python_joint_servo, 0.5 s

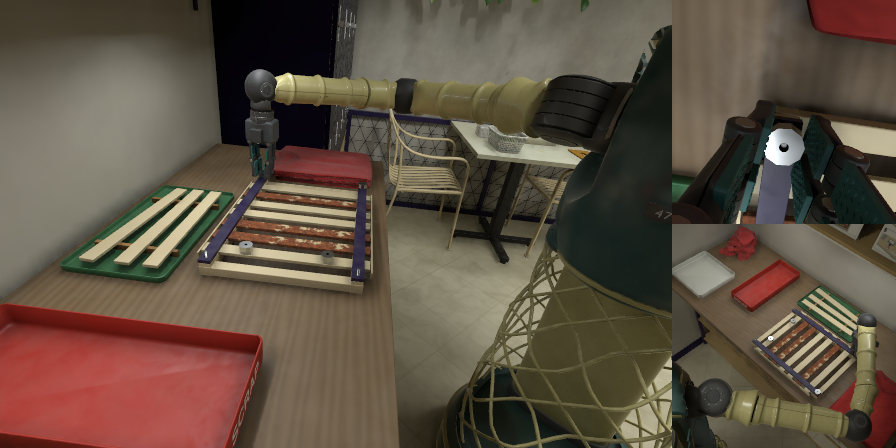R joints 111 107 73 94 82 94 134, 424 -894 67, 0 -1 -100, -56 83 0, 24. Torso joints 634. Base. Camera 971 -38 457, -62 -61 -49, -73 68 8
arm.servo_j([1.935, 1.867, 1.280, 1.649, 1.438, 1.634, 2.338])
arm.gripper.move(0.024)
torso.move(0.634)
base.move(0.000, 0.000, 0.000)

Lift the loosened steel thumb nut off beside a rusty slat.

arm.servo_j([1.896, 1.864, 1.305, 1.645, 1.454, 1.622, 1.398])
arm.gripper.move(0.020)
